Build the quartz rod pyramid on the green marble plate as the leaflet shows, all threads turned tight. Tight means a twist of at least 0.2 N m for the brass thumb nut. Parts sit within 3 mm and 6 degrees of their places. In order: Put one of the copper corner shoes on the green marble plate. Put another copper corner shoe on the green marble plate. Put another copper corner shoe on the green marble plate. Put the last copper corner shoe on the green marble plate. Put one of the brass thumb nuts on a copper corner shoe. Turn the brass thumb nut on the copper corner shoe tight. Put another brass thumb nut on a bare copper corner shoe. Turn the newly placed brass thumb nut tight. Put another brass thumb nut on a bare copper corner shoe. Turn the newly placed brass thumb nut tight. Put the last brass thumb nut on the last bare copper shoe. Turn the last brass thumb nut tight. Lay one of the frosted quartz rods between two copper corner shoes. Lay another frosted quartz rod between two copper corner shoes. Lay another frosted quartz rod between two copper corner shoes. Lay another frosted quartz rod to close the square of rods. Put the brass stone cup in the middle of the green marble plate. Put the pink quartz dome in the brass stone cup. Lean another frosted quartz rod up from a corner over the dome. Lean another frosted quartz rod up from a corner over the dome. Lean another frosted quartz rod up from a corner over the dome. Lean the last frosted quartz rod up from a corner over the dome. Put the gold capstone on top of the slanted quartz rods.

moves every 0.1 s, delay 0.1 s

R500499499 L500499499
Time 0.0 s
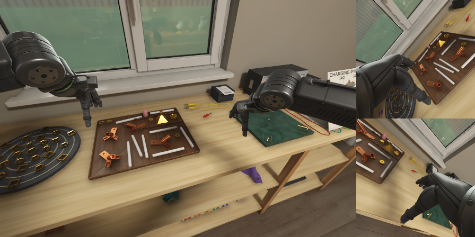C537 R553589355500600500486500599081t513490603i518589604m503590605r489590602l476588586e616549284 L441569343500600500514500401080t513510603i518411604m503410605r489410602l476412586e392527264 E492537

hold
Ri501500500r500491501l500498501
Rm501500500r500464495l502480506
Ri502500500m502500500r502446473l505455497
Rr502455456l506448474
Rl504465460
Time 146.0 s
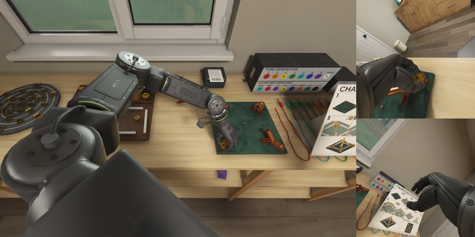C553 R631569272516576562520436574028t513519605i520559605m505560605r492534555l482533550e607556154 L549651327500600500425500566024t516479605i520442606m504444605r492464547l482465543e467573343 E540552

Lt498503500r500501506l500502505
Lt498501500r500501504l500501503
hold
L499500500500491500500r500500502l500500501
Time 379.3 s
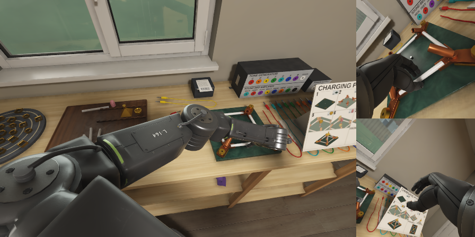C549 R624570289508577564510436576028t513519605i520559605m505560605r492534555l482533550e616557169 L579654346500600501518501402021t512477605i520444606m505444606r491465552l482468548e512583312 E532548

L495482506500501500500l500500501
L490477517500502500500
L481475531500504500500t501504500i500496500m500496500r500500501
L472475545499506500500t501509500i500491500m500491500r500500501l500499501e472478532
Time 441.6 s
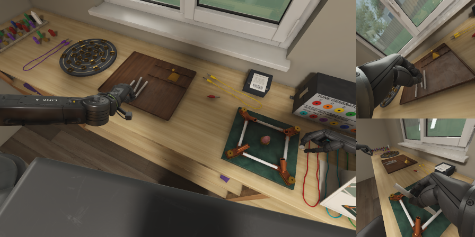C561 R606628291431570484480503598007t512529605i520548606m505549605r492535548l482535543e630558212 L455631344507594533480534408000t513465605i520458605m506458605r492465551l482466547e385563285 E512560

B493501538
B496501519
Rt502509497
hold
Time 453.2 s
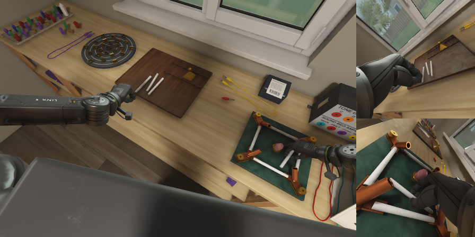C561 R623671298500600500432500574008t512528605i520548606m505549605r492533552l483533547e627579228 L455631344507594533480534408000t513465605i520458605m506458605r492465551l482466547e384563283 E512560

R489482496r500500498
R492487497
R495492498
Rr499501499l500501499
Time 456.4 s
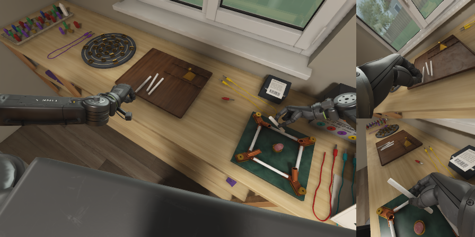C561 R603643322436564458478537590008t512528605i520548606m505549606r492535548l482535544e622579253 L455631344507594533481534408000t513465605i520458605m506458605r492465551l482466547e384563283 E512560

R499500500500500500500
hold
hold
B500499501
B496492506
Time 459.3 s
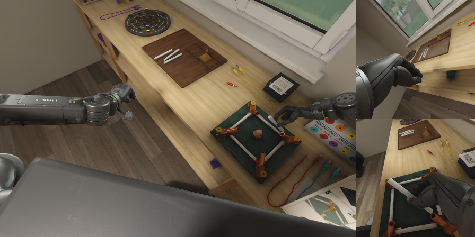C561 R603644323436564458478538590008t512528605i520548606m505549606r492535548l482535544e621580253 L455631344507594533481534408000t513465605i520458605m506458605r492465551l482466547e384563283 E512560

hold
hold
R499505498
R500511497
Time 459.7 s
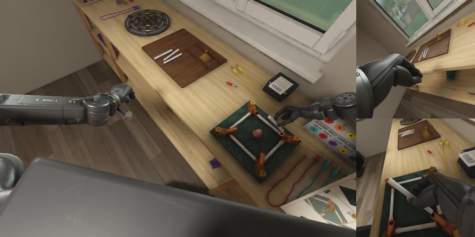C561 R603644323436564458478538590008t512528605i520548606m505549606r492535548l482535544e621580254 L455631344507594533481534408000t513465605i520458605m506458605r492465551l482466547e384563283 E512560

R500514496
R500513496
hold
hold
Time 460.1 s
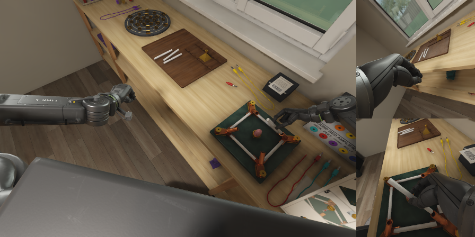C561 R603648322436564458478538590008t512528605i520548606m505549606r492535548l482535544e620581254 L455631344507594533481534408000t513465605i520458605m506458605r492465551l482466547e384563283 E512560

hold
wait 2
R501500498499500498500
R502500498499500497500
R502501498
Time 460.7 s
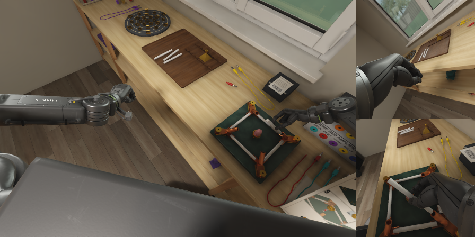C561 R603649322436564457478538590008t512528605i520548606m505549606r492535548l482535544e620582254 L455631344507594533481534408000t513465605i520458605m506458605r492465551l482466547e384563283 E512560

R503501498
R504502498
R504503498
R504503499
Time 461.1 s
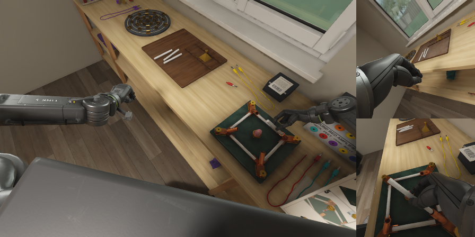C561 R604649322437565457479539590008t512528605i520548606m505549606r492535548l482535544e620582254 L455631344507594533481534408000t513465605i520458605m506458605r492465551l482466547e384563283 E512560

R504503499
R503502499
hold
hold
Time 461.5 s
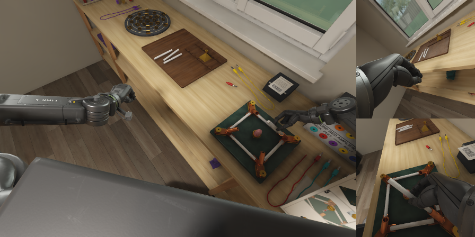C561 R605650322437565457479539590008t512528605i520548606m505549606r492535548l482535544e619582255 L455631344507594533481534408000t513465605i520458605m506458605r492465551l482466547e384563283 E512560

hold
hold
hold
R502502498
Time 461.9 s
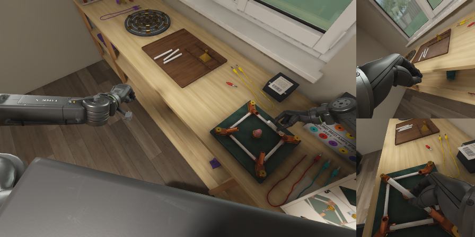C561 R605650322437565457479539590008t512528605i520548606m505549606r492535548l482535544e619583255 L455631344507594533481534408000t513465605i520458605m506458605r492465551l482466547e384563283 E512560

R504504498
R507507498
R509509498
R510510498
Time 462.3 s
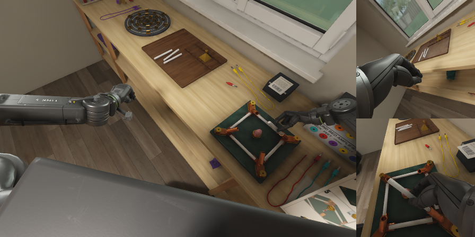C561 R607652321437565457479539590008t512528605i520548606m505549606r492535548l482535544e618583256 L455631344507594533481534408000t513465605i520458605m506458605r492465551l482466547e384563283 E512560

R510509497
R508507498
R505504498t501507498i499497499m500497499
R503501499t500502500i500499500m500499500
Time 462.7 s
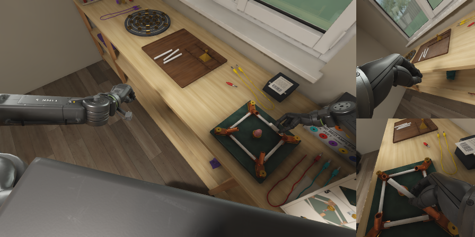C561 R610655321437565457479539590008t512528605i520548606m506549606r492535548l482535544e616586259 L455631344507594533481534408000t513465605i520458605m506458605r492465551l482466547e384563283 E512560

Rt500499500i500501500m500501500
Rt499499500i500501500m500501500
Rt499498500i500502500m500502500
Rt500498500i500503500m500503500
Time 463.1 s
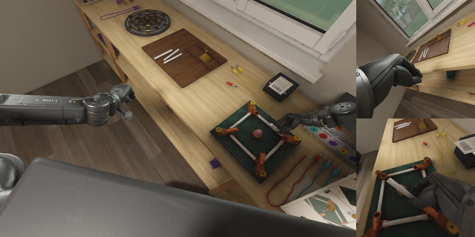C561 R611655321437565457479539590011t513527605i520550606m506550606r492535548l482535544e616586259 L455631344507594533481534408000t513465605i520458605m506458605r492465551l482466547e384563283 E512560

R500499499t500495500i500507500m500506500r500500501l500500501
Rt500497499i500505499m500505499r500498502
Rr500499505l500498505
hold
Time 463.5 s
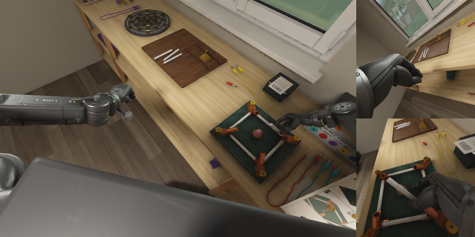C561 R611655321438565457479539590019t512523605i520555606m506555606r492534549l482535544e615586259 L455631344507594533481534408000t513465605i520458605m506458605r492465551l482466547e384563283 E512560

Rl500500503
R500499499r500500502l500500501 L499499499
R503495501m500499500r500500502l500500501 L494497499500498499500t500499499i500498500m500498499r500500501
R507490504l501499502 L488495499499495499500t500506500i501492501m500492500r500501502l500500501
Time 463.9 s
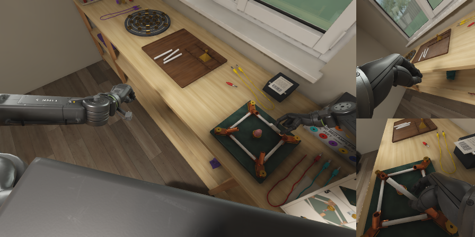C561 R611655321437565457479539590020t512523604i520556605m506556605r492534554l482533548e615586259 L455631344507594533481534408000t513465605i520458605m506458605r492465551l482466547e384563283 E512560

R507483505504500497500 L478497499497489497500t500511500i501488501m500487500r500501504l500500502
R504477504510500493500r500500501 L468501500496482495500t500511500i500488500r500501504
R496472500517501488500 L457506500494474492500t500508500m499493500r500500502
R488468495523501485500 L449510500493468491500r500500501l500500501
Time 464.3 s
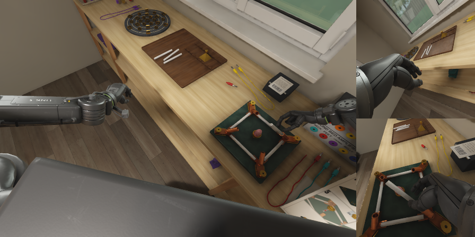C561 R613652322439568459480537591020t512523604i520556605m506555605r492534555l482533550e617583258 L450630344507595531490532406013t513473604i521448606m506447605r492466554l482466548e382562280 E512560

R480468490527500482500e531467439 L444514499492465491500l500501502
R475469487529500481500 L441517500492463492500
R471471486529500481500 L441519500492462492500
R470473486529500481500 L442520501492462493500
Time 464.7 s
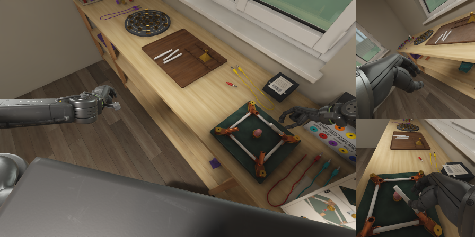C561 R609643322454586479485516598020t512523604i520556605m506555605r492534556l482533550e627574240 L434634344506596526526524406020t513477604i520444605m505445605r492466555l482467550e380561276 E512560

R470476486527499482500 L445519500492463494500
R471478487526499483500 L449518500493466495500
R472481487524498484500 L451518500493467495500
R473483487522498485500 L451518500493466496500
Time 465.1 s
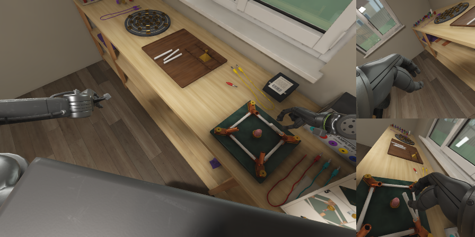C561 R602636319474596506486490599020t512523604i520556605m506555605r492534556l482533550e631566227 L416640345504598520562513422020t513477604i520444605m505445605r492466555l482467550e380561275 E512560

R474486489519498487500 L449519501493465496500
R477488490516498489500 L447520500493463496500
R481491493513499492500 L445522501493462497500e507504515
R487494494 L445523500493461498500e510506520
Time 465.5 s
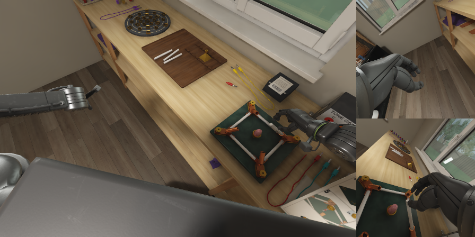C561 R595632316488596526481472594020t512523604i520556605m506555605r492534556l482533550e631564221 L401646345503599514586504449020t513477604i520444605m505445605r492466555l482467550e381562277 E512560

R491498496 L445523501493461499500
R495500497502500499500 L445523501493461499500
L446523501494462499500
L451522500494465500500
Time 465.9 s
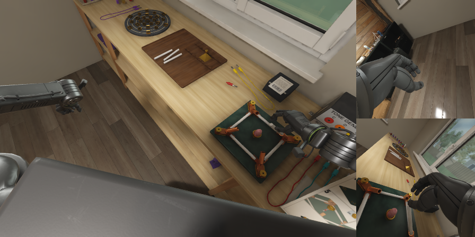C561 R591631315492594533480466592020t512523604i520556605m506555605r492534556l482533550e631564219 L384654345502600507599499488020t513477604i520444605m505445605r492466555l482467550e384564283 E512560

L457520500495469501500
L466517499496475501500
L474514499497482501500
L482510499
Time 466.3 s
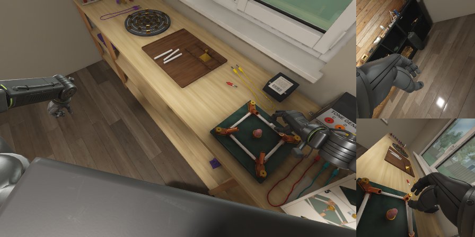C561 R591631315492594533480466592020t512523604i520556605m506555605r492534556l482533550e631565219 L369661345501600501597499524020t513477604i520444605m505445605r492466555l482467550e390570290 E512560

L488507499
L494504499500498501500
L497502499
hold
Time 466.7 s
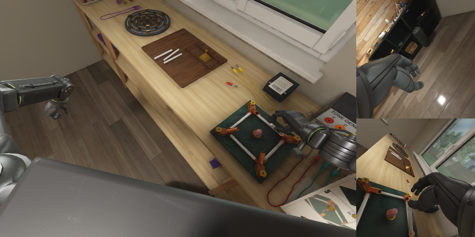C561 R591631315492594533480466592020t512523604i520556605m506555605r492534556l482533550e631564219 L364664345500600500595500532020t513477604i520444605m505445605r492466555l482467550e393573293 E512560

hold
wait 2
R500499499
B501502497
B506507484
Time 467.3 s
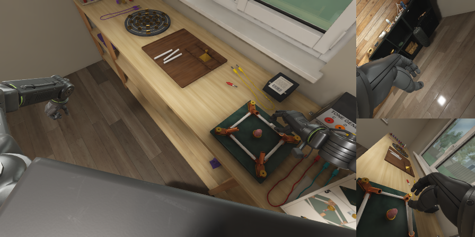C561 R591631315492594533480466592020t512523604i520556605m506555605r492534556l482533550e631565219 L364664345500600500594500533020t513477604i520444605m505445605r492466555l482467550e394573293 E512560

B512515466
B519522450
B522525443
B521524446
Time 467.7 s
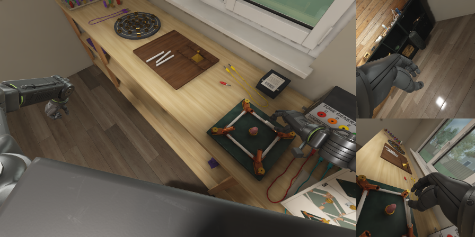C561 R591631316492594533480466592020t512523604i520556605m506555605r492534556l482533550e629565219 L364663346500600500594500533020t513477604i520444605m505445605r492466555l482467550e394574298 E512560

B515519457
B508511476
B504506486
B506510480
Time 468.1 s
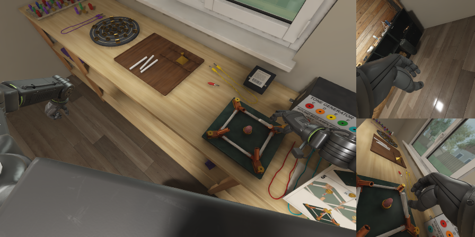C561 R591630314493594533480467592020t512523604i520556605m506555605r492534556l482533550e632564217 L365665344500600499594500533020t513477604i520444605m505445605r492466555l482467550e394573291 E512560

B510519462
B514527448
B516530443
B515528448
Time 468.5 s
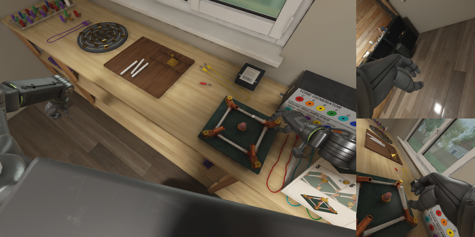C561 R590631316492594533480466592020t512523604i520556605m506555605r492534556l482533550e629565221 L363663346499600500594501533020t513477604i520444605m505445605r492466555l482467550e392574295 E512560

B511520462
B505510481
B502507487
B503513475
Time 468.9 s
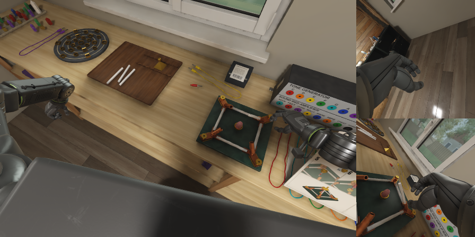C561 R592630314493594533480466592020t512523604i520556605m506555605r492534556l482533550e632564218 L365665344500600499594500533020t513477604i520444605m505445605r492466555l482467550e395573292 E512560

B507523456
B510530445
B510532444
B508528452
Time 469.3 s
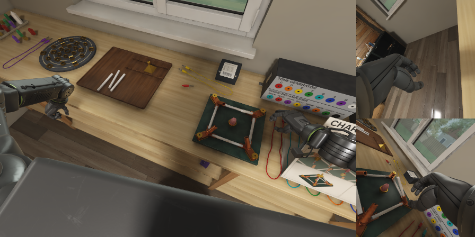C561 R590631316492594533480466592020t512523604i520556605m506555605r492534556l482533550e629565221 L363663346499600500594501533020t513477604i520444605m505445605r492466555l482467550e392574295 E512560

B505519468
B502509484
B501508484
B501516470
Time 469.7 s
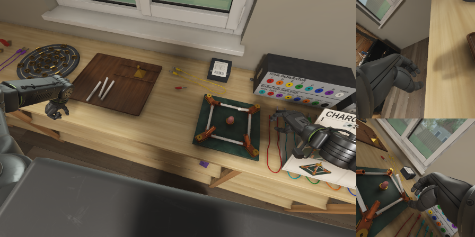C561 R592630314493594533480466592020t512523604i520556605m506555605r492534556l482533550e632564218 L365664345500600499594500533020t513477604i520444605m505445605r492466555l482467550e395573292 E512560

B502527452
B502532444
B502532445
B502526456
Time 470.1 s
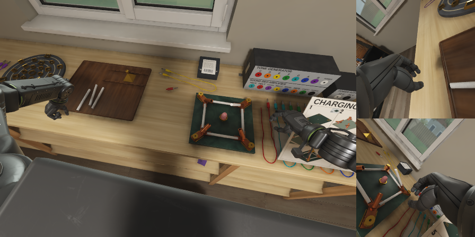C561 R590631315492594533480466592020t512523604i520556605m506555605r492534556l482533550e630565220 L363664345499600500594501533020t513477604i520444605m505445605r492466555l482467550e393573294 E512560

B501515474
B500507486
B498510481
B497521464
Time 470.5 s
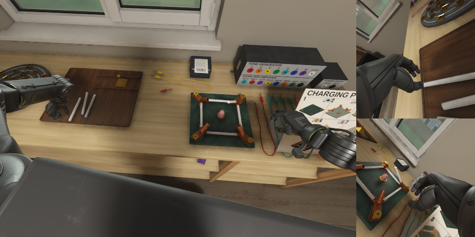C561 R591631315492594533480466592020t512523604i520556605m506555605r492534556l482533550e630564217 L365664345500600500594501533020t513477604i520444605m505445605r492466555l482467550e394573294 E512560

B496530449
B496533444
B496531448
B496523461
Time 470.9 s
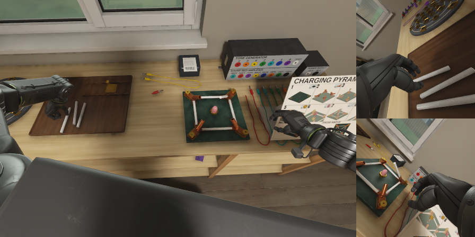C561 R590630315492594533480466592020t512523604i520556605m506555605r492534556l482533550e630565220 L364664345500600500594500533020t513477604i520444605m505445605r492466555l482467550e393573294 E512560

B498512480
hold
hold
hold
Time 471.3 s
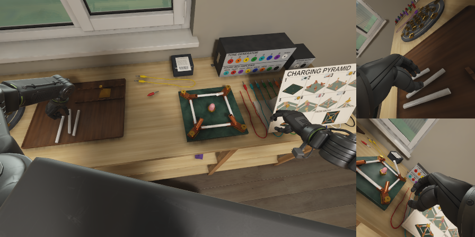C561 R591631315492594533480466592020t512523604i520556605m506555605r492534556l482533550e631564219 L365664345500600500594500533020t513477604i520444605m505445605r492466555l482467550e394573293 E512560

hold
hold
hold
hold
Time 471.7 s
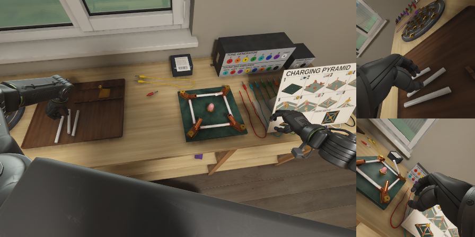C561 R591630315492594533480466592020t512523604i520556605m506555605r492534556l482533550e631564219 L364664345500600500594500533020t513477604i520444605m505445605r492466555l482467550e394573293 E512560

hold
hold
hold
hold
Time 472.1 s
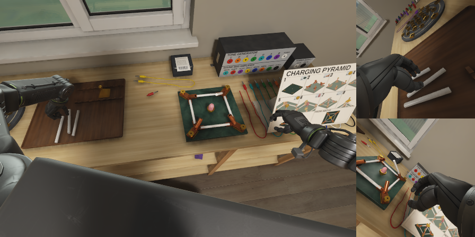C561 R591631315492594533480466592020t512523604i520556605m506555605r492534556l482533550e631564219 L364664345500600500594500533020t513477604i520444605m505445605r492466555l482467550e393573293 E512560

L502507495
L504515492500501500500
L504523492
L503525495
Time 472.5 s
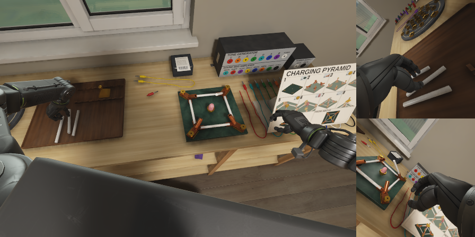C561 R591630315492594533480466592020t512523604i520556605m506555605r492534556l482533550e631565219 L365667344500600500595500532020t513477604i520444605m505445605r492466555l482467550e394574293 E512560

L501522497
L501517499t500497500i500503500m500502500
L500511499t500495500i500505500m500504500
L500506499i500505500m500504500
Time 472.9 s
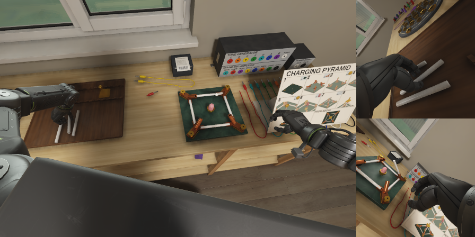C561 R591630315492594533480466592020t512523604i520556605m506555605r492534556l482533550e631564219 L365673343500600499595500532018t513476604i520445605m505445605r492466555l482467550e397579295 E512560

Lt500496500i499506500m500504500
Lt500496500i499506500m500504500
L500501499t500495500i500506500m500504500
Lt500500499i500501499m500505500
